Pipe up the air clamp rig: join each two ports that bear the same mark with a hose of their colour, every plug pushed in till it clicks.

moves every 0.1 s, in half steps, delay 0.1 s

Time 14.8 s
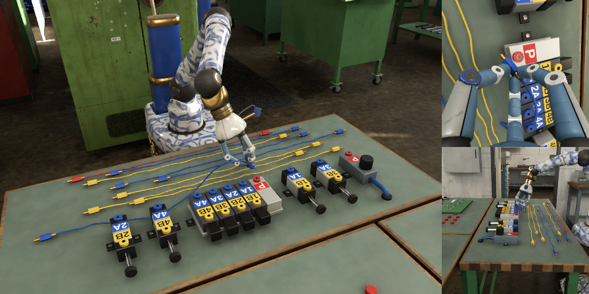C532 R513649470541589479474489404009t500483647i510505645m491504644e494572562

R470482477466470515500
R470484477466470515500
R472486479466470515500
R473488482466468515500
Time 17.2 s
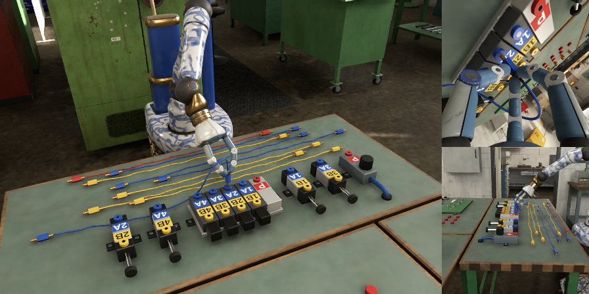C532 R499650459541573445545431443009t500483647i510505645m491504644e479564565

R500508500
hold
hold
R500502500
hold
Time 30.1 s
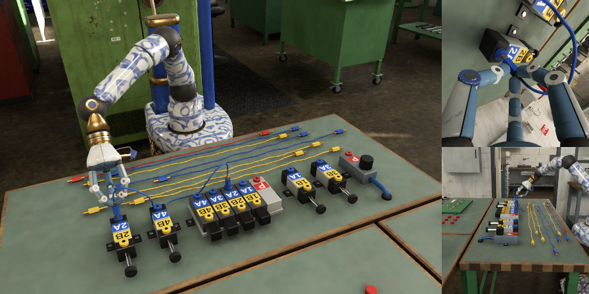C532 R428650430526573436527431433010t500483647i511505645m491504645e455579535

R502508500
R501518502
R500524502
R500528502m507496496
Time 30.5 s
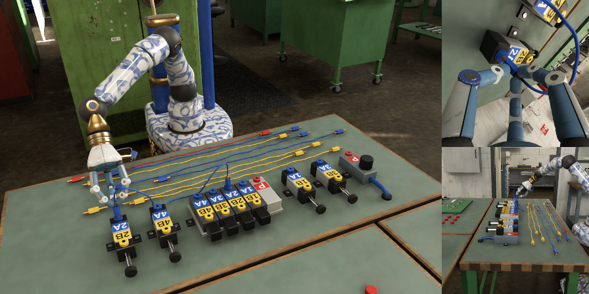C532 R428651431526572436527431433011t500483647i511507646m491507645e454579535

R500532502502500500500i493496497m507494496
R499532504
R500538502i493495497m507493497
R500542502m507492496
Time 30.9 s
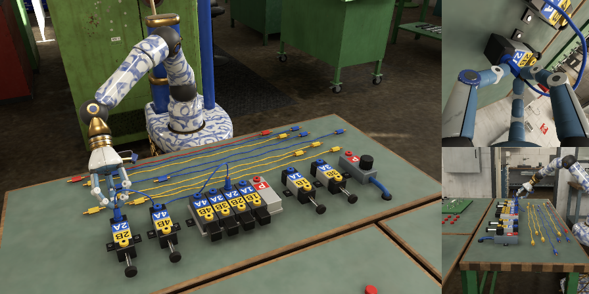C532 R427654432526572435527430434016t500483647i511511646m492512645e454579535

R500538500m505491497
hold
R504516493
R504506491
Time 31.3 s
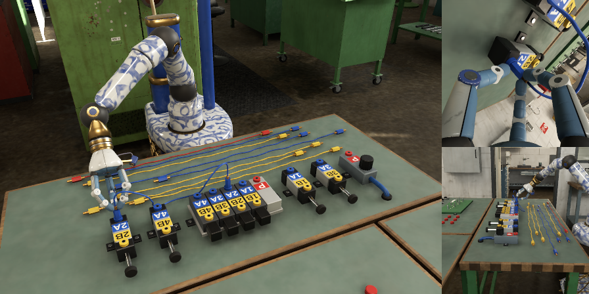C532 R427656433526571435527430434021t500483647i510516646m491516646e453579535

R505498489
R505492489m506493497
R504490491i494496498
R503490495i494500498m506499498
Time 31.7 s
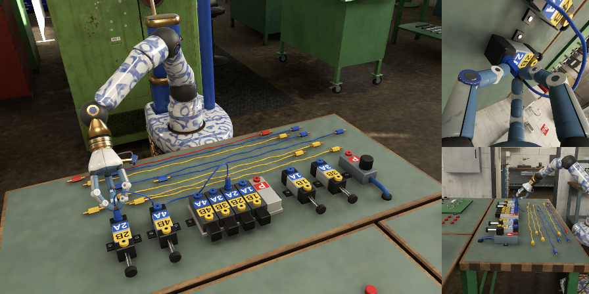C532 R427654431526572436527431433013t500483647i510508646m490508645e454580534

Ri495503499m505501499
R500494500m505500499
Rm505500498
hold
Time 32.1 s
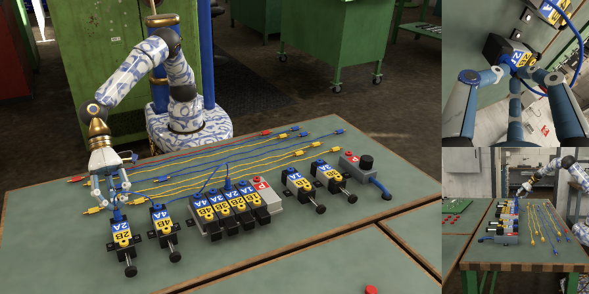C532 R428653431526573437527432432011t500483647i509507646m490505645e454580534

Ri497502499m504500498
Ri499501500m501500500
R500496500i501500500m500501500
R499494504t500498500i501501500m499502500
R496492507t500497500i502501500m498502500
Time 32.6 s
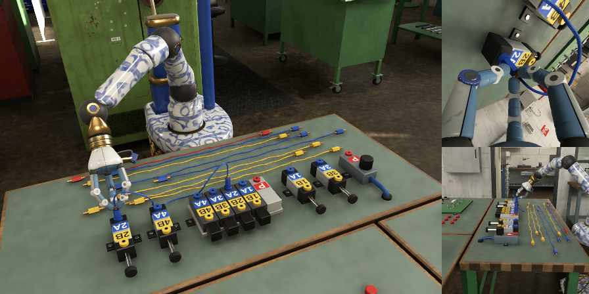C532 R428653430526573437527432432012t500483647i510507646m489504646e454579534

R494486515t500497500m498502500
R491478521t500499500i504502500m496503501
R492472525501498502500t500501500i504502500
R492468525504494507500m497502501
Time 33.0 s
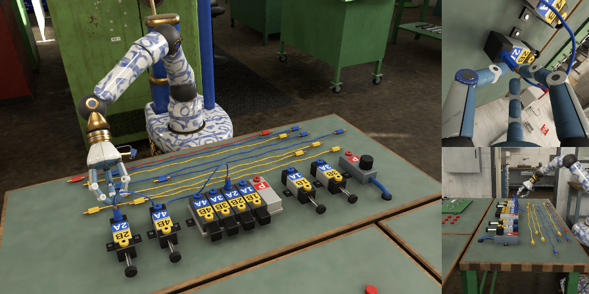C532 R427650433526573437527431433018t500480647i512508646m487507646e454577537

R497476520508486518500i503501501
R503486513510480527500m499501500
R512494511513476532500
R515496514515474534500
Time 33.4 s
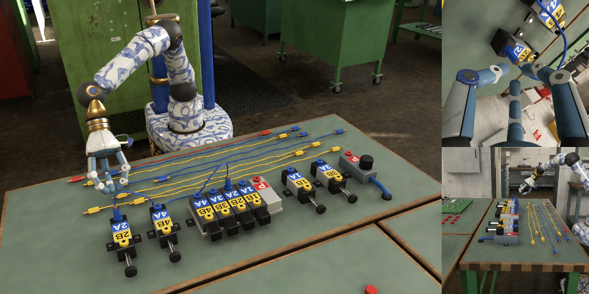C532 R426645438522578442542439433022t500481647i516510647m484509647e456575540

R518498519517474535500e535504498
R520500521517474535500
R524504522517472535500
R526506522516472537500
